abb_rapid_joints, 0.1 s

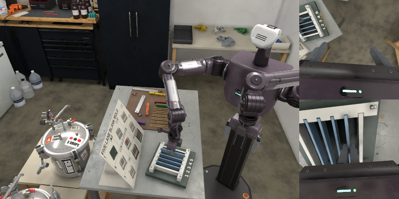R joints 95 39 -115 93 -69 3 34, 502 -206 66, 0 0 -100, -95 -33 0, 5. L joints 147 14 -132 85 -76 55 147, 511 123 404, 0 0 -100, 0 100 0, 110. Torso joints 941. Base. Camera 1259 277 1162, -59 -51 -62, -65 76 -1
T_ROB_R: MoveAbsJ [95.2,39.0,-114.5,92.6,-68.7,2.9,34.3], vmax, fine, tool0;
T_ROB_R: g_MoveTo 4.8;
T_ROB_L: MoveAbsJ [146.5,14.0,-131.6,84.7,-75.7,55.5,146.9], vmax, fine, tool0;
T_ROB_L: g_MoveTo 110.0;
Set_torso [940.7];
Set_base [0.0,0.0,0.0];

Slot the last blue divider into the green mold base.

T_ROB_R: MoveAbsJ [94.5,38.8,-114.7,92.0,-68.1,2.6,34.0], vmax, fine, tool0;
T_ROB_R: g_MoveTo 0.0;
Set_base [-0.1,-0.1,0.0];
